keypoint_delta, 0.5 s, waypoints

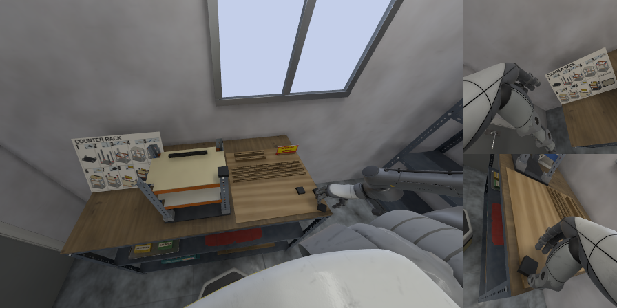R 458 702 329, -1 100 -1, -88 0 48, 50, tips 13 18 134, 25 84 135, 6 84 136, -11 85 131. L -594 165 195, 0 100 0, 39 0 -92, 104, tips 9 10 133, 25 -112 135, 7 -113 135, -11 -113 131. Base. Head -23 47. Camera 1599, 0 73 68, 100 0 0

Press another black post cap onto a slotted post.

R498527503496501504504501500t500500500i500500500m500500500r500500500 L499500499501500501501500501 B500500500 E499500
